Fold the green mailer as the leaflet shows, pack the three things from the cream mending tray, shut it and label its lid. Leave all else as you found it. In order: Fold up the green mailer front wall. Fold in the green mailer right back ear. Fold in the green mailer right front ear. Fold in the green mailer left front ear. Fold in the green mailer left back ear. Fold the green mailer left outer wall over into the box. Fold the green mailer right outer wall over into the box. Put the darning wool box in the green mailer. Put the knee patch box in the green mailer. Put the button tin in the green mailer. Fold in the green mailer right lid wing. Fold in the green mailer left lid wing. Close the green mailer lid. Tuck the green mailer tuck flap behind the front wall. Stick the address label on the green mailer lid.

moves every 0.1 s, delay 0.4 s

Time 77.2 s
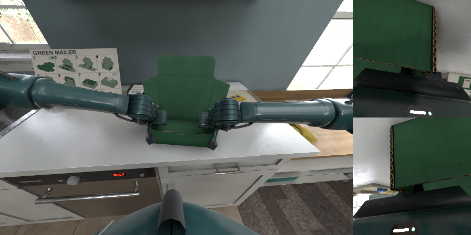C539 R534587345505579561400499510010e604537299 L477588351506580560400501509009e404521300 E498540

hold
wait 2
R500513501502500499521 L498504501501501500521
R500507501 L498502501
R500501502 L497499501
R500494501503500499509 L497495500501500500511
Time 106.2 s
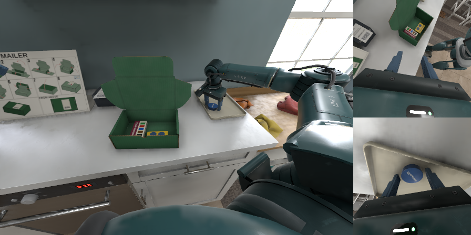C540 R547590385520597517433500575059e592533326 L404522314559576526540500408050e380508230 E469540

hold
R500499500
R500489500
R500479500
R500475500
R500478500e500492499
R500486500e499493500
hold
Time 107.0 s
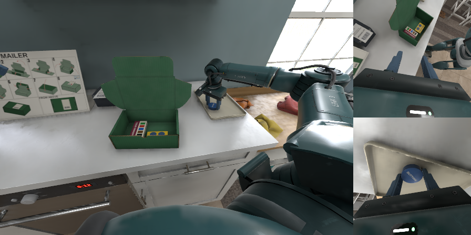C540 R547586385519597517433500575052e592532326 L404522314559576526540500408050e380508230 E469540

R500500500
hold
R499499497500499500500
R498496483499496501500
R498492469497492502500
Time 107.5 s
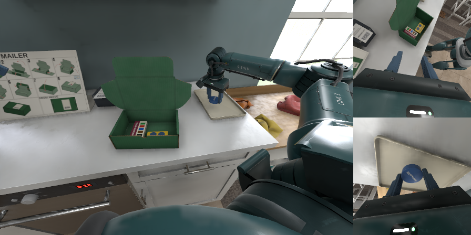C540 R548579385520597517433500575052e592530325 L404522314559576526540500408050e380508230 E469540

R498492463495486504500
R497494462494481505500
R493495461493478504500
R488493458493478504500
R480489454495480503500
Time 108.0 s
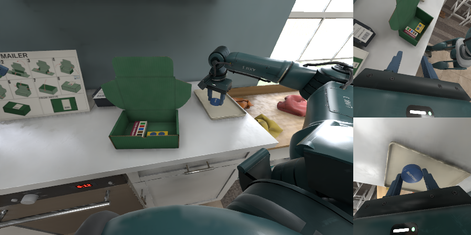C540 R547577377516597516427501568052e596530323 L404522314559576526540500408050e380508230 E469540

R471485450497482502500
R463483452498484501500
R456483458499487501500e480482518
R448485470501488500500e466475527
R441489483503488500500e453474532
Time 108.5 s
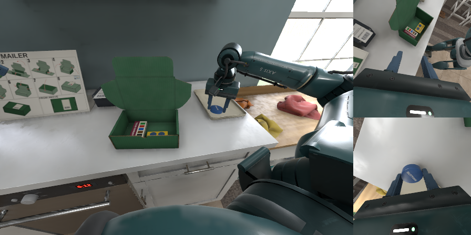C540 R538572351504599511406500533052e603533316 L404522314559576526540500408050e380508230 E469540

R437494497505489500500e445477532
R436498508506491500500e442479528
R436499514506491500500e441482522
R439502515506491500500
R449511514506493501500
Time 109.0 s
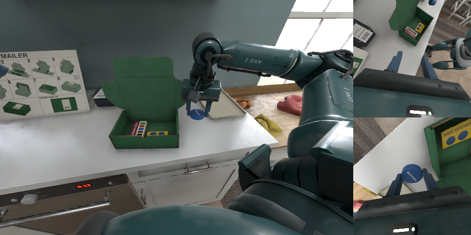C540 R511565338502599516401500511052e584521329 L404522314559576526540500408050e380508230 E469540

R462523512505495501500
R478535510
R492543507
R499539505
R501529503500499500500
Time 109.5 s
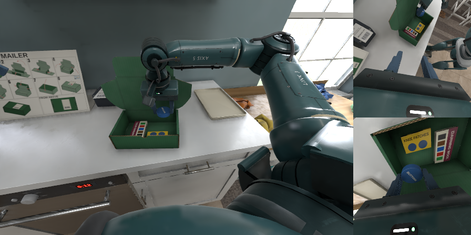C540 R482570344500597525400500498052e557517338 L404522314559576526540500408050e380508230 E469540

R500522501
R500518500
R500511500
R500503500500500500512
hold
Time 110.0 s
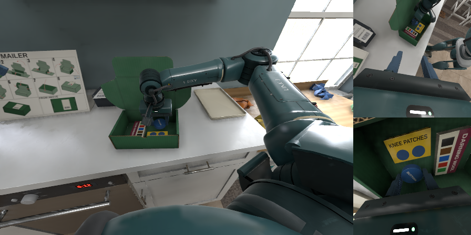C540 R480588347499597526400500496052e554525340 L404522314559576526540500408050e380508230 E469540

hold
hold
hold
hold
R500481499e502488498
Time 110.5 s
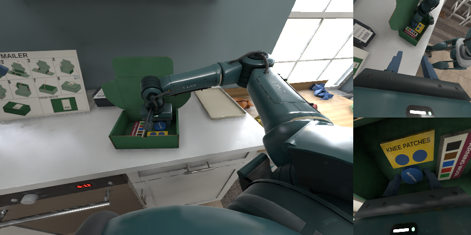C540 R480590346499597525400500496064e554527340 L404522314559576526540500408050e380508230 E469540

R500462497e503479496
R500448496500501501500
R503446493498502502476
R511453484490507509500
R521464475481513517500
R528472469475516523500
R530477466472518525500
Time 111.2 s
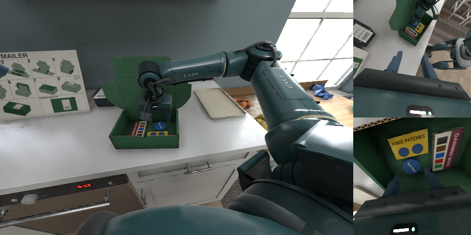C540 R480577345499597526400500497064e555520339 L404522314559576526540500408050e380508230 E469540

R531479464471519526500
R530480465472519525500
R527482468474517523500
R523484473478514520500
R513491485486508512500
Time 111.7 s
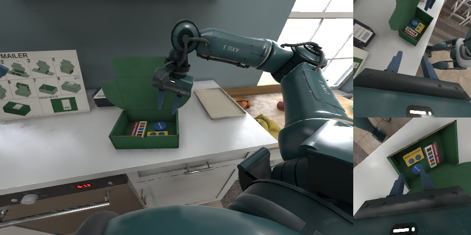C540 R491557332470595496407472524040e580523332 L404522314559576526540500408050e380508230 E469540

R505497495
hold
hold
B500500499
B500502490
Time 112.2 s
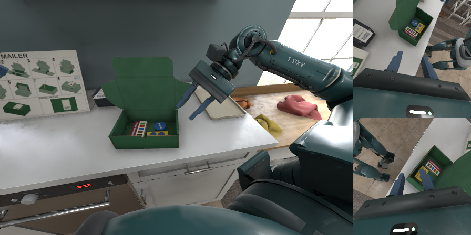C540 R504548318434571474432459560040e607535311 L404522314559576526540500408050e380508230 E469540

B501505475
B502509458
B503512444
B503513437
B503513434
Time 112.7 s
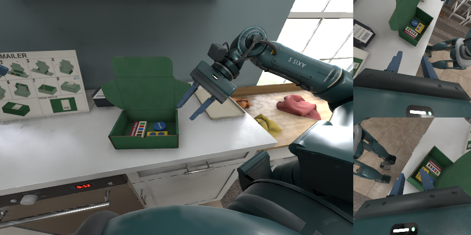C540 R504548318435571473432459561040e608535309 L404522314559576526540500408050e380508231 E469540

B503513437
B503511445
R499500499 B502509458
B501505475
hold
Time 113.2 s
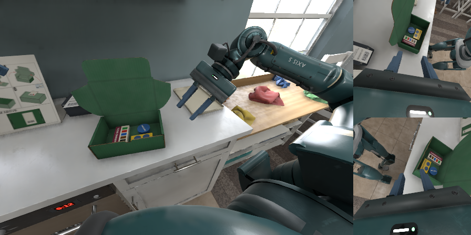C540 R504548318435571473432459561040e608535311 L404522314559576526540500408050e380508230 E469540

hold
hold
hold
hold
L505496515500501500500
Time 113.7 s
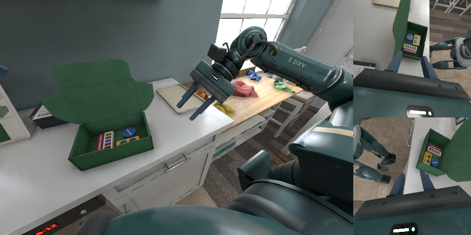C540 R504548317434571473432459561040e607535311 L404522314559576526540500408050e380508230 E469540

L510493531
L515492542500502500500
R500501503499500501500 L517494542500502500500
R496501518495503503500 L520504535
R492503536491505506500 L523514526
